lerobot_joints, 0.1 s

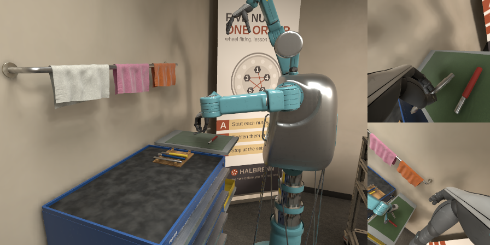R joints 162 7 -87 48 -70 115 -135, 338 -78 1595, 0 0 -100, 100 0 0, 96, tips 15 -12 123, 21 106 124, 4 106 125. L joints 86 23 -91 102 49 -72 68, 504 16 1044, 0 0 -100, -95 30 0, 9, tips 15 -36 124, 20 -59 125, 4 -59 125. Torso joints 391. Base. Camera -27 1288 1439, 44 -86 -24, -89 -46 -1
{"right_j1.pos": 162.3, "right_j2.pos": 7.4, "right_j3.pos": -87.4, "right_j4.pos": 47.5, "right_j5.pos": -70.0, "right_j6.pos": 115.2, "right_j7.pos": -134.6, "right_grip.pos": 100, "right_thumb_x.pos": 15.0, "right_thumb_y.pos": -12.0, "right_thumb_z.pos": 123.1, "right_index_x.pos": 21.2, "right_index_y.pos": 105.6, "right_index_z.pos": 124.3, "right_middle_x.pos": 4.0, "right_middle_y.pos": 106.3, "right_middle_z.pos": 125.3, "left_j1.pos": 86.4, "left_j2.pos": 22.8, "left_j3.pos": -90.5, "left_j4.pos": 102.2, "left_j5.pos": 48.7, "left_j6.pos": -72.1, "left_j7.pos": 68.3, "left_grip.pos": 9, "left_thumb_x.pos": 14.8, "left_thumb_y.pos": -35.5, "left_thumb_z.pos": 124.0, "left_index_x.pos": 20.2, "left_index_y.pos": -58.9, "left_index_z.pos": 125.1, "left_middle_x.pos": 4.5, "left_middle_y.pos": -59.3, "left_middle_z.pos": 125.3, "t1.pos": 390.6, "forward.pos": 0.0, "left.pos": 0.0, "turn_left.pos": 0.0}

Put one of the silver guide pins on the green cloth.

{"right_j1.pos": 162.4, "right_j2.pos": 7.2, "right_j3.pos": -87.4, "right_j4.pos": 47.2, "right_j5.pos": -70.1, "right_j6.pos": 115.3, "right_j7.pos": -134.7, "right_grip.pos": 100, "right_thumb_x.pos": 15.0, "right_thumb_y.pos": -12.0, "right_thumb_z.pos": 123.1, "right_index_x.pos": 21.2, "right_index_y.pos": 105.6, "right_index_z.pos": 124.3, "right_middle_x.pos": 4.0, "right_middle_y.pos": 106.3, "right_middle_z.pos": 125.3, "left_j1.pos": 86.1, "left_j2.pos": 15.3, "left_j3.pos": -90.5, "left_j4.pos": 99.4, "left_j5.pos": 45.6, "left_j6.pos": -80.3, "left_j7.pos": 79.5, "left_grip.pos": 0, "left_thumb_x.pos": 16.1, "left_thumb_y.pos": -52.2, "left_thumb_z.pos": 118.0, "left_index_x.pos": 19.9, "left_index_y.pos": -47.4, "left_index_z.pos": 121.0, "left_middle_x.pos": 4.5, "left_middle_y.pos": -53.0, "left_middle_z.pos": 122.6, "t1.pos": 389.8, "forward.pos": -0.1, "left.pos": 0.2, "turn_left.pos": 0.0}
